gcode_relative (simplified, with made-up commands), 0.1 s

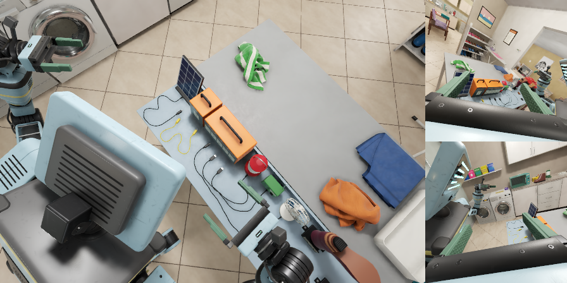R 417 -206 1091, 4 99 -14, 100 -5 -5, 110. L 410 417 1082, 70 -71 -8, -65 -69 31, 110. Base. Camera 371 -185 1685, 22 18 -96, 69 -72 2

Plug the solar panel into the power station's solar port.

T2 G91 G1 X1.0 Y-4.3 Z2.9 A-0.5 B-1.1 C-0.9 S110.0
